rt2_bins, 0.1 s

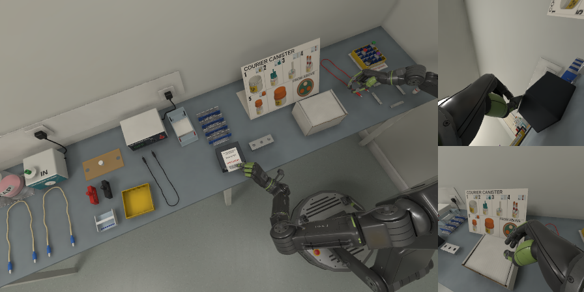R 565 -93 231, -2 69 -72, 100 2 -1, 10, tips 15 34 124, 24 60 125, 6 59 125, -10 40 66, -21 39 59. L 467 505 88, 62 73 -28, -43 2 -90, 0, tips 15 -41 124, 17 -52 125, 6 -43 66, -9 -40 59, -21 -40 53. Base. Camera 174 678 1183, 36 -11 -93, -38 -92 -4

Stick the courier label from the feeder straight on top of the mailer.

0 128 128 128 128 128 128 229 128 128 128 128 128 128 128 128 128 128 128 128 128 128 128 128 128 138 128 128 128 254 128 129 129 128 127 129 128 128 128 127 127 127 128 127 127 128 128 128
